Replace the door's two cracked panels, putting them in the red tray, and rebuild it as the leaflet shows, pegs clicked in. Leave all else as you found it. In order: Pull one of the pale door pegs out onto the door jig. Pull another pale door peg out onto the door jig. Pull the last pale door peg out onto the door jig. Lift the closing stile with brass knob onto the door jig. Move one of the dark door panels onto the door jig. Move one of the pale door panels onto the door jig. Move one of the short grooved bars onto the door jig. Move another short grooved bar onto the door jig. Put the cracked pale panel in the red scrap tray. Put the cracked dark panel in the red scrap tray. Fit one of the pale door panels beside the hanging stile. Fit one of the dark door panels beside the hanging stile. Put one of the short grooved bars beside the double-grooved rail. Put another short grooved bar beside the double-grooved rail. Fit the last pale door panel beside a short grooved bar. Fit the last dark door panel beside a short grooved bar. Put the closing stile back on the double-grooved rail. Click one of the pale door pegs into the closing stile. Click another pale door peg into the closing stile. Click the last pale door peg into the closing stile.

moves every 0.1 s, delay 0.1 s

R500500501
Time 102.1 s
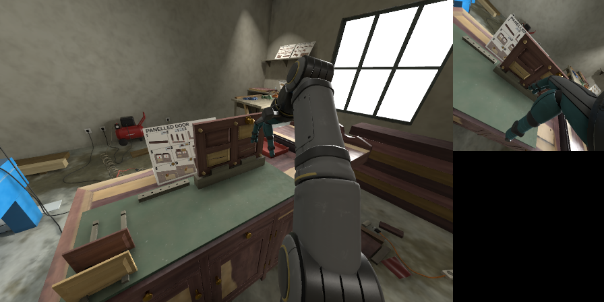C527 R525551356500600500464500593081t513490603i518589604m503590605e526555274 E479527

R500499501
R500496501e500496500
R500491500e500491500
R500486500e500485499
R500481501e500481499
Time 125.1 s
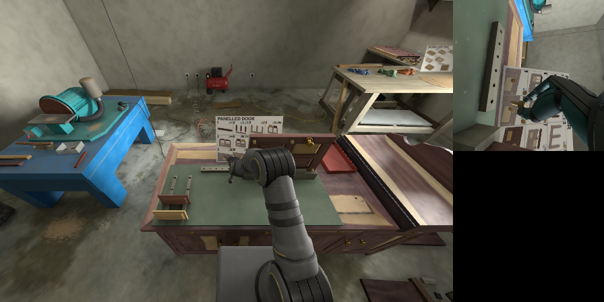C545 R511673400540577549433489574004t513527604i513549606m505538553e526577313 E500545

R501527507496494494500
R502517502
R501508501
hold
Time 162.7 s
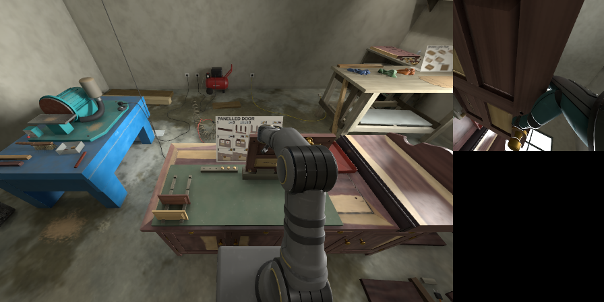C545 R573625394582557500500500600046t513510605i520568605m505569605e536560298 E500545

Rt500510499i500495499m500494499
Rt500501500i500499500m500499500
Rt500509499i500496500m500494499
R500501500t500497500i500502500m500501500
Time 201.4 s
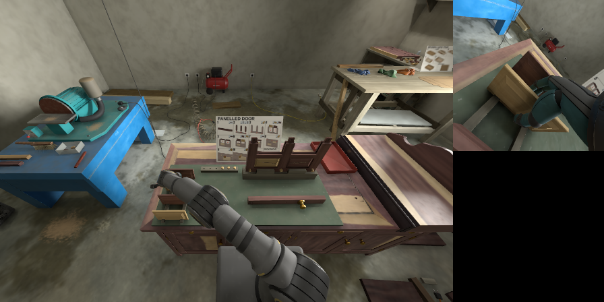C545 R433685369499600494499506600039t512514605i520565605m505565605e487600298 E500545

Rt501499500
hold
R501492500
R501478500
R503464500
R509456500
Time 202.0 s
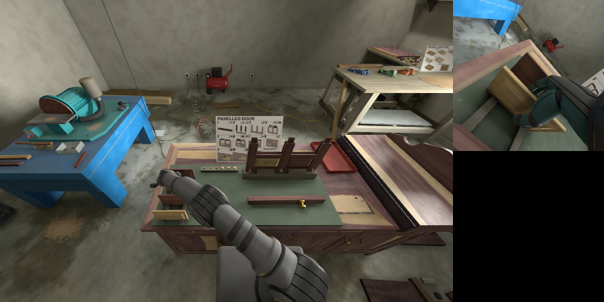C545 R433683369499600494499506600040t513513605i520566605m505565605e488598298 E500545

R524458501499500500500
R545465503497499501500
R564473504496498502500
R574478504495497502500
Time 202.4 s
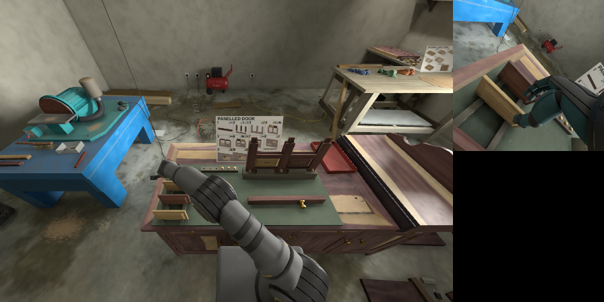C545 R438670369499600494498506600040t513513605i520566605m505565605e493584296 E500545

R577481504495497502500
R577482504495498502500
R577483504496498502500
R578483504497499501500
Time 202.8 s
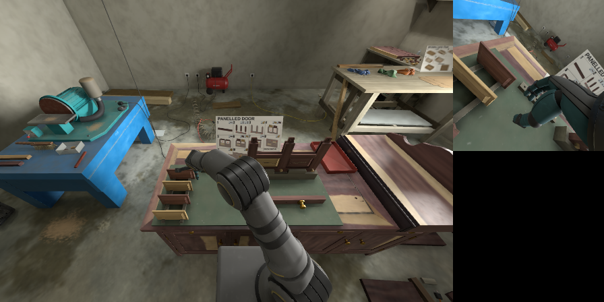C545 R463662370496599488495511599040t513513605i520566605m505565605e509568296 E500545

R578483504
R577482504
R577482504501500499500
R577482503503501499500
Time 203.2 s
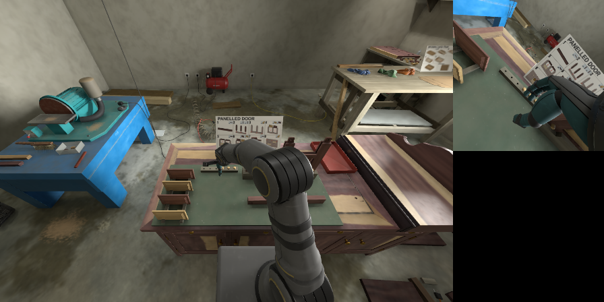C545 R494655372495599486494514599040t513513605i520566605m505565605e526559294 E500545

R576482503504502498500
R576482503505502498500
R576483503505502497500
R576483503506503497500
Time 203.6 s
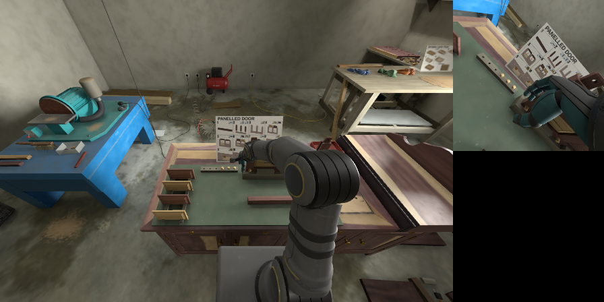C545 R521648373496599490495509599040t513513605i520566605m505565605e538555288 E500545

R572484509506503497500
R565485519506503498500
R549490532504502498500
R529496544
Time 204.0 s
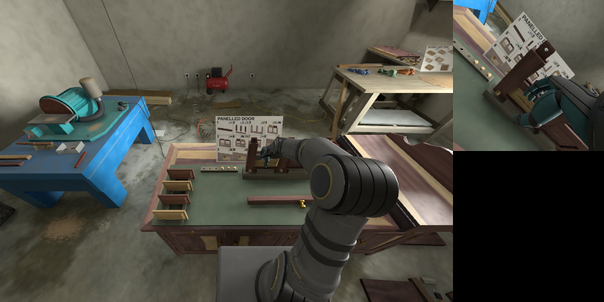C545 R544643375499600497498503600040t513513605i520566605m505565605e547554285 E500545

R512505546
R503517538
R500525523
R499528511
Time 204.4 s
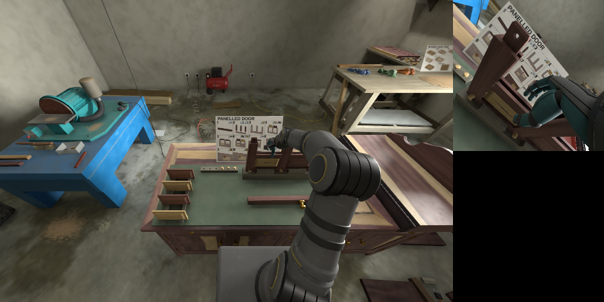C545 R554643391500600499500501600040t513513605i520566605m505565605e551561296 E500545

R500522503
R499513501
hold
R500500500
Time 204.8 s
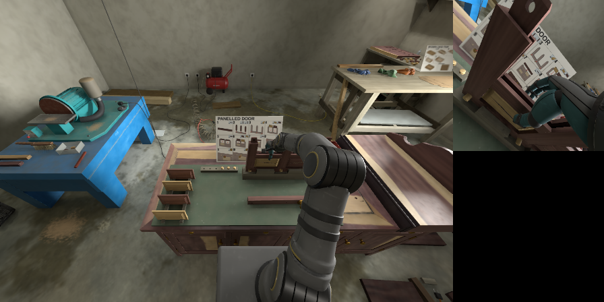C545 R554651394500600499500501600040t513513605i520566605m505565605e552565301 E500545

hold
hold
Rt501510500i498496500m498496501
Rt500511500i499492499m498492498
Rt501514498i499491499m498492498
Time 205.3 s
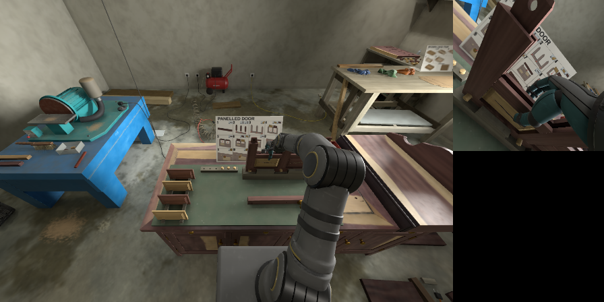C545 R554652394500600500500500600038t513515605i520565605m505565605e552565301 E500545

Rt501514497i500492498m500492497
Rt502514497i500492498m500492497
Rt501513497i500492498
Rt500513497i499492498m500492497
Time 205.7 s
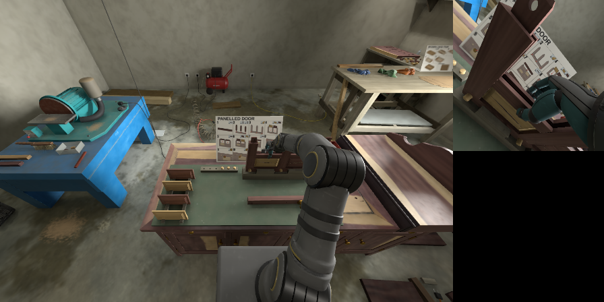C545 R554652394500600500500500600019t514525604i519557604m503557603e552565301 E500545

Rt499514497
Rt499514496
hold
hold
R500491500
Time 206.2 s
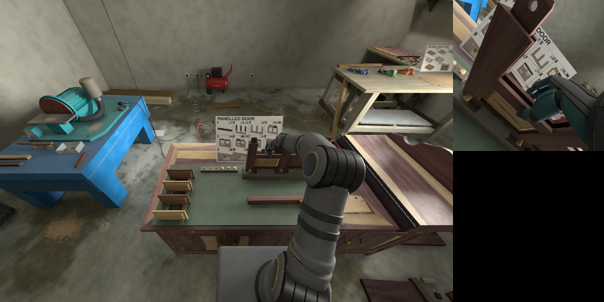C545 R554652394500600500500500600019t513524605i519556604m503556603e552565301 E500545

R500481500
R500465500
R501455500
R501448500
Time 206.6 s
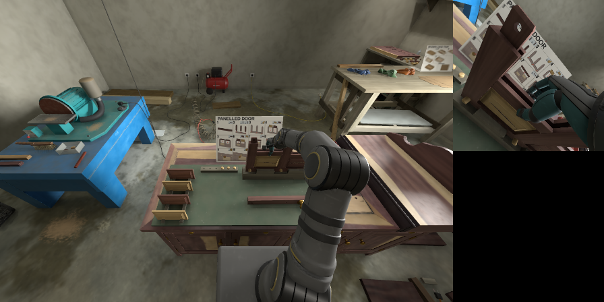C545 R554644394500600500500500600019t513524605i519556604m503556603e551563299 E500545

R500446500
R500446498
R500448493
R501462472
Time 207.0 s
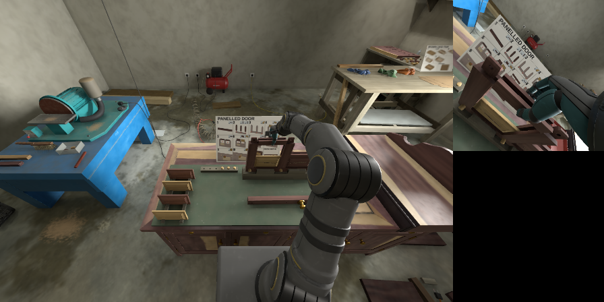C545 R554625393500600500500500600019t513524605i519556604m503556603e549558293 E500545

R501482453
R500513446499502499500
R500540455497503497500
R500561472496504496500
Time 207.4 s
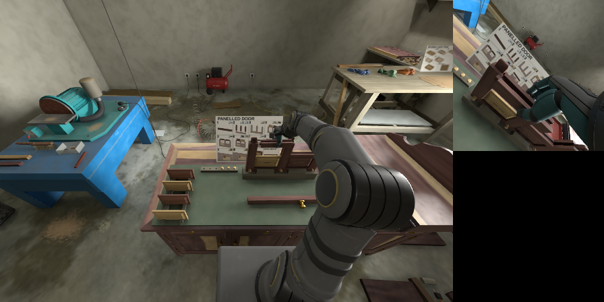C545 R554621379501600500501500600019t513524605i519556604m503556603e546552280 E500545

R501570486496504496500
R500574493496503497500
R500575495
R500575495498499501500
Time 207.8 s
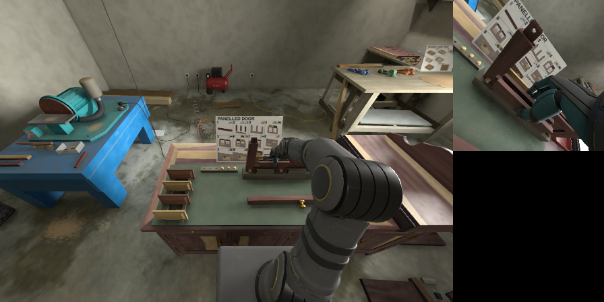C545 R554643373505600496506504600019t513524605i519556604m503556603e545553283 E500545

R501574495499497503500
R502573495499496505500
R501571495500496505500
R501564496500496505500
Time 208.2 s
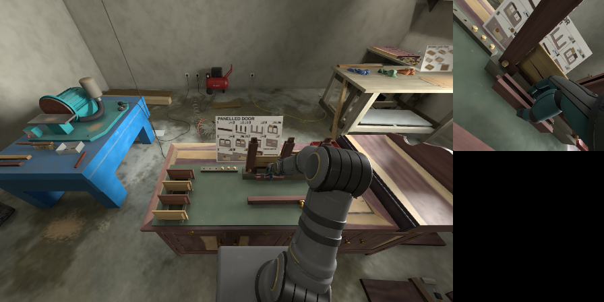C545 R554673371502600493502507600019t513524605i519556604m503556603e551561297 E500545

R500554498
R501541499
R500529500e502520516
R501516499e500511509
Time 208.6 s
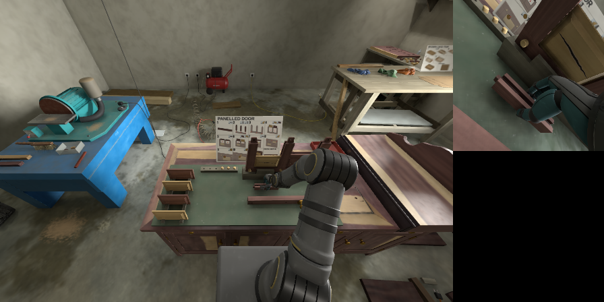C545 R554692370498600493499507600019t513524605i519556604m503556603e558574308 E500545

Re499505504
R500501500
hold
hold
hold
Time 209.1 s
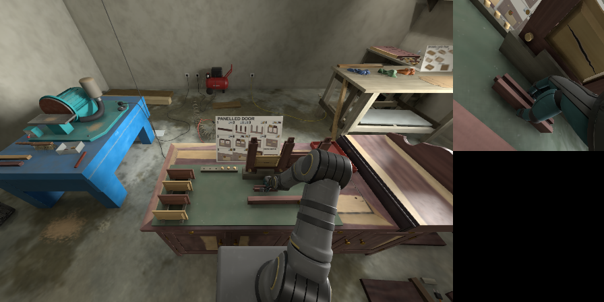C545 R554694370498600493499507600019t513524605i519556604m503556603e558577310 E500545

hold
Rt500507498i500497499m500496499
Rt499500500i500499500m500499500
Rt500499500i500501500m500501500
R500498500t500499500i500502500m500502500
R500487500t500499500i500503500m500503500
R501474500t500498500i500503500m500503500
R503462500t500490499i500508501m501508501
R507456501499500500500i501507501
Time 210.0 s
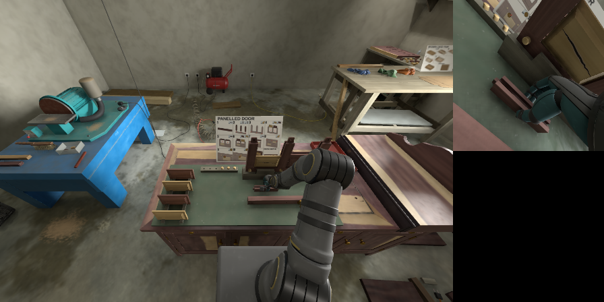C545 R554690370498600493499507600025t512521605i519559604m503559603e558574308 E500545

R519453502497502498500t500494500i501504501m502504502
R532452504495504496500t500498500
R544452506494505494500
R551453507495505494500
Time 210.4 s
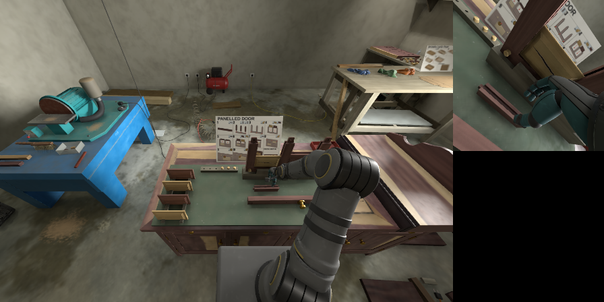C545 R560674370501600491501509600040t512513605i520565605m505566605e559565298 E500545

R555453507
R557453506501501499500
R557454506506498502500
R555456509509496504500
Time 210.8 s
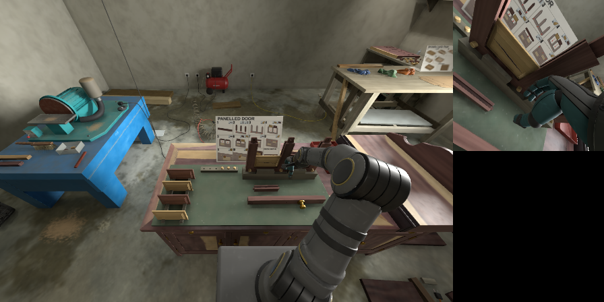C545 R576659372505599486506513599039t512513605i520565606m505565606e564562290 E500545

R547463520510495504500
R537471532508496504500
R521485543
R510497547503499501500
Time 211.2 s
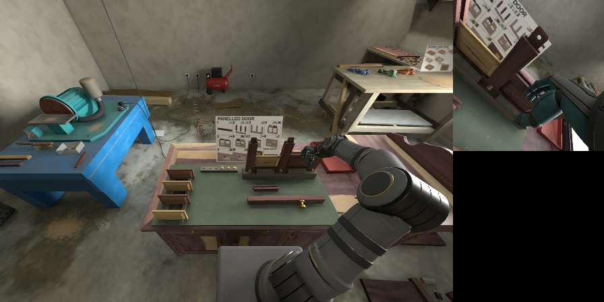C545 R595644377502600497501503600039t512513605i520565606m505565606e575566286 E500545

R501512538
R499523526
R499528512
R500525505
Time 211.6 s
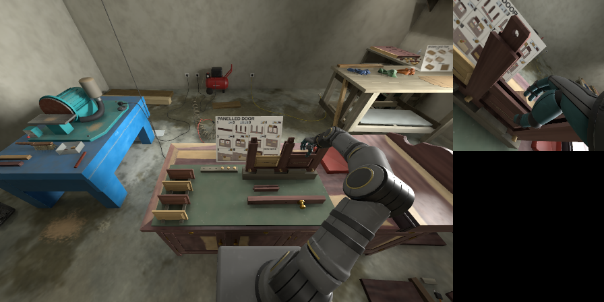C545 R598645393500600500499500600039t512513605i520565606m505565606e577576295 E500545

R499516501
R499507500
hold
hold
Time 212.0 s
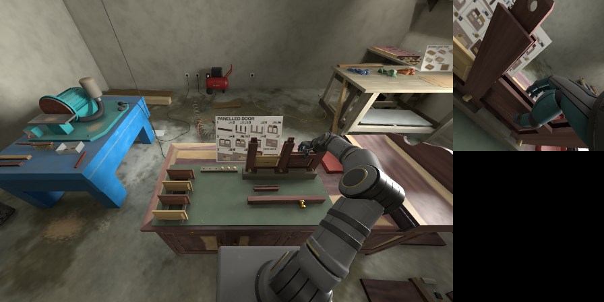C545 R598652394500600500500500600039t512513605i520565606m505565606e578579298 E500545

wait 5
Rt501509501i498496501m498496501
Rt501511500i499492499m498492498
Rt502515498i500491499m499492498
Rt502515497i500491498m500492497
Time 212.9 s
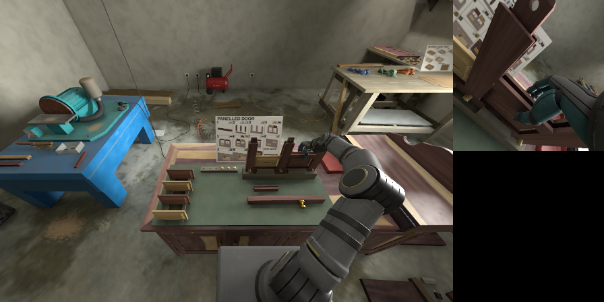C545 R598652394500600500500500600030t513519605i519562606m503562606e578579298 E500545

Rt502514497i500492498m500492497
R499500500t501514497i499492498m500492497
Rt500514497i499492498
Rt499515496m501492497
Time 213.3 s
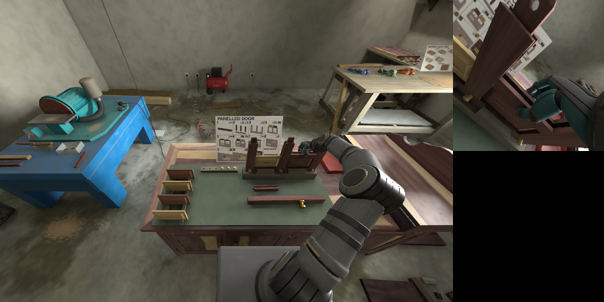C545 R598652394500600500500500600019t514525605i519557605m503557604e578579298 E500545

hold
hold
R500492500m500493497
R500481500e500495496
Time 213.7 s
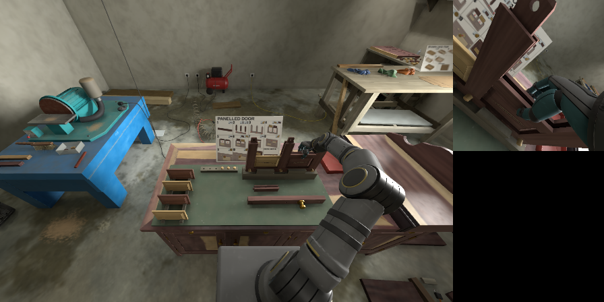C545 R598652394500600500500500600019t513525605i519557605m504557604e578578298 E500545

R500465501
R500454500
R500448500
R500446500
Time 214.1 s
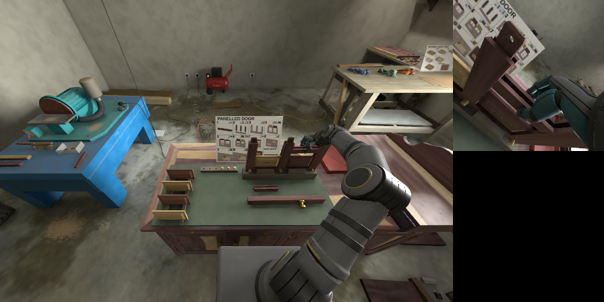C545 R598642394500600500500500600019t513525605i519556605m503556603e577575296 E500545

R500446498
R500448492
R500462472
R500482452
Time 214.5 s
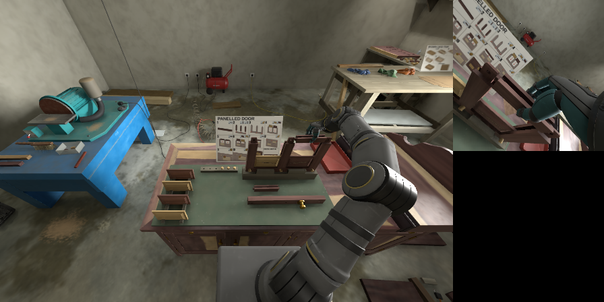C545 R598621392500600501500499600019t513525605i519556605m503556603e574570293 E500545

R501514446500500501500
R500540454501500502500
R501562471501500503500
R501570485501499503500
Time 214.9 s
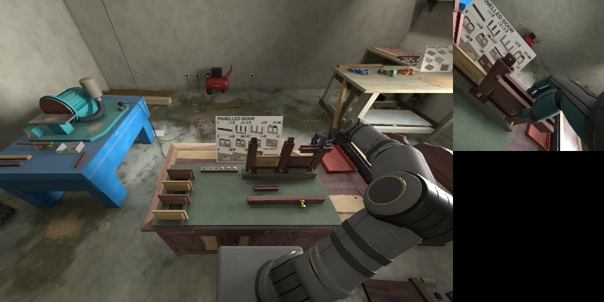C545 R598627375499600502500498600019t513525605i519556605m503556603e572561280 E500545

R500574493
R500574495499499502500
R499574495498500501500
R500574495497500500500
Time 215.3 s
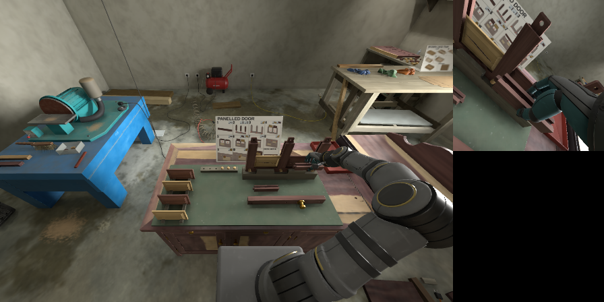C545 R598653372496600502499498600019t513525605i519556605m503556603e580567280 E500545

R499573495496500499500
R500571496495500498500
R499563497496500498500
R500553498
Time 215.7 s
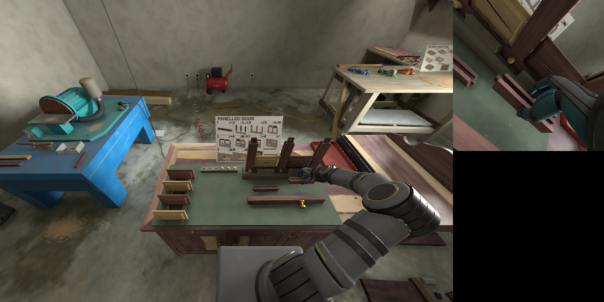C545 R598680370497600497499503600019t513525605i519556605m503556603e587579287 E500545

R500540499499500499500
R500529499
R500516500
hold
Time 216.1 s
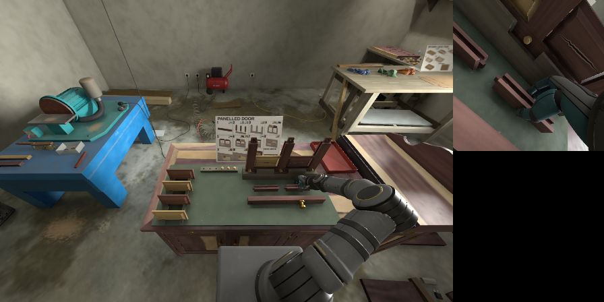C545 R598694370498600495499505600019t513525605i519556605m503556603e590590292 E500545

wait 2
Rt500508498i500496499m500497499
Rt500501500i500499500m500499500
Rt500499500i500501500m500501500
R500498500t500499500i500502500m500502500
R500486500t500498500i500503500m500502500
R499471500t500498500i500503500m500503500
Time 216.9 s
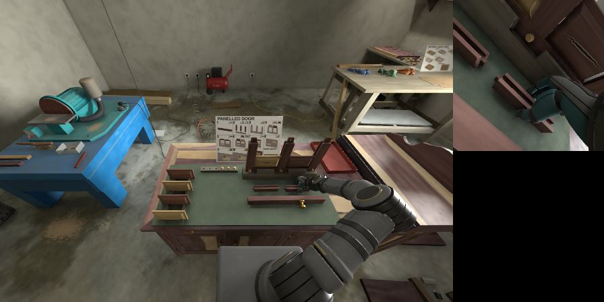C545 R598694370498600495499505600023t513522605i519558605m503558603e590591292 E500545

R496459500t500489499i500508500m500509501
R490453501t500491499m501508501
R475451503501501499500i501504500m502505501
R458451505502501499500m502500501
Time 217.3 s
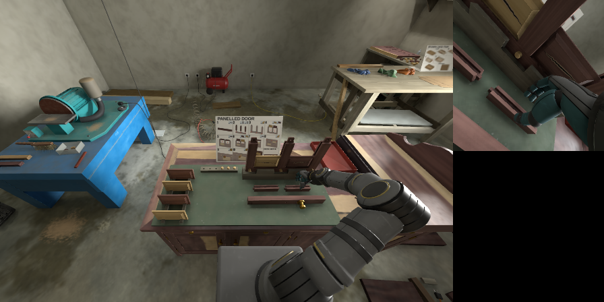C545 R596680370499600495499505600039t513514605i519566605m503566604e586581290 E500545

R445453506502501498500
R439455506502501499500
R437456507
R437456508501500500500
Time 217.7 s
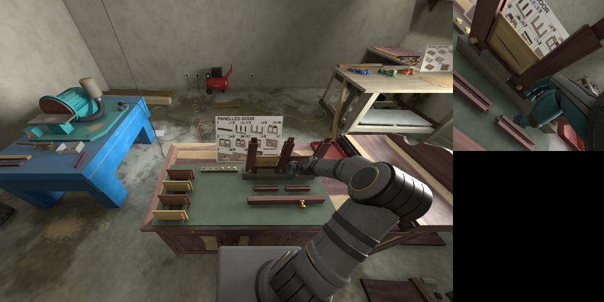C545 R577663372501600498500502600040t513513604i520566605m505565605e572566289 E500545

R442459515501499500500
R449464524501499501500
R465477537
R481489547
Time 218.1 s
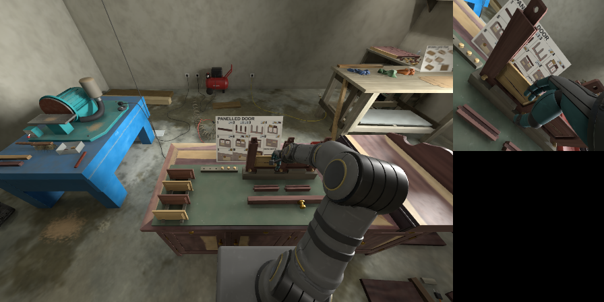C545 R557649378500600500500500600040t513513604i520566605m505565605e555557288 E500545

R493506545
R499518536
R500528520
R501533509
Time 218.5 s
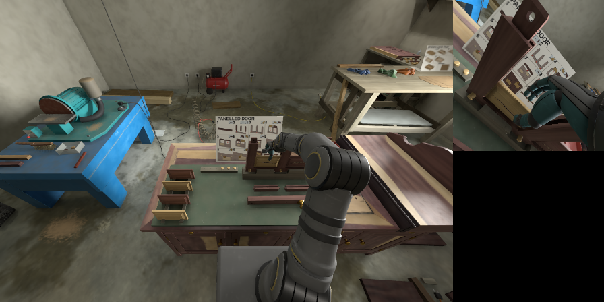C545 R554651393500600499500501600040t513513604i520566605m505565605e552563299 E500545

R501532502
R502528500
R501518500
hold
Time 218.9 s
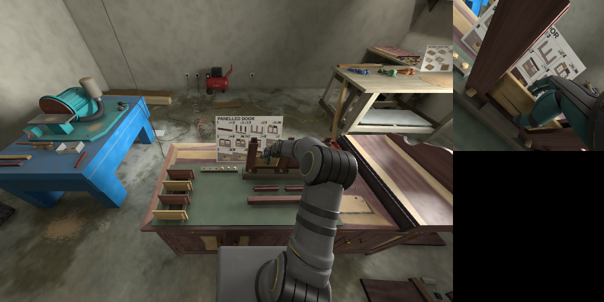C545 R554662394500600499500501600040t513513604i520566605m505565605e553568304 E500545

hold
hold
Rt501507500i498495500m498494500
Rt500507501i499496501m498496501
Rt501514499i500492499m499492498
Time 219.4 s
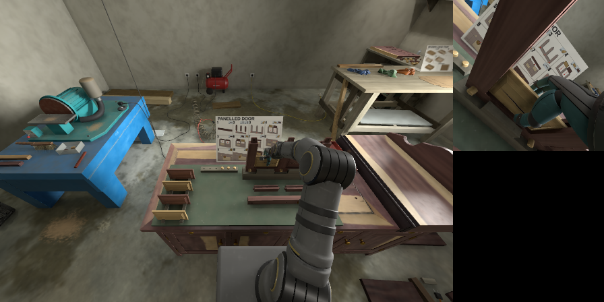C545 R554663394500600500500500600038t513514604i520565605m505564605e553569305 E500545

Rt501514498i500491498m500492497
Rt502514497i500492498m500492497
Rt502513497i499492498m500492497
Rt501513496i499492497m500492496
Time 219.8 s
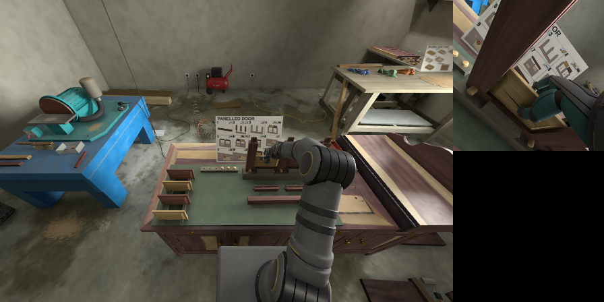C545 R554663394500600500500500600014t514528604i519555604m503555603e553569305 E500545

Rt500513496i499492497
Rt500514496i499492497m500493497
hold
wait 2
R501492500
